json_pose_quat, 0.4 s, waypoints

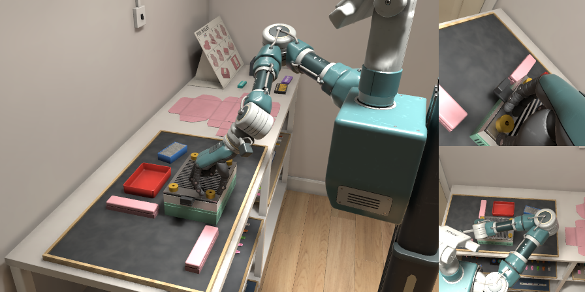R 407 24 115, -1 1 -100, 94 35 0, 30, tips 15 24 125, 23 69 126, 7 70 125, -10 40 66, -21 39 59. Base. Camera 20 855 743, 35 -81 -48, -91 -41 2
{"arm": {"position": [0.407, 0.024, 0.115], "rotation": [0.004, -0.570, -0.822, -0.001], "gripper": 0.030, "thumb": [0.015, 0.024, 0.125], "index": [0.023, 0.069, 0.126], "middle": [0.007, 0.070, 0.125], "ring": [-0.010, 0.040, 0.066], "little": [-0.021, 0.039, 0.059]}, "base": [0.000, 0.000, 0.000]}

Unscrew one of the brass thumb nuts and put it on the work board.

{"arm": {"position": [0.407, 0.024, 0.111], "rotation": [-0.001, -0.778, -0.629, -0.004], "gripper": 0.006, "thumb": [0.014, 0.031, 0.125], "index": [0.023, 0.058, 0.126], "middle": [0.007, 0.062, 0.125], "little": [-0.022, 0.040, 0.059]}}
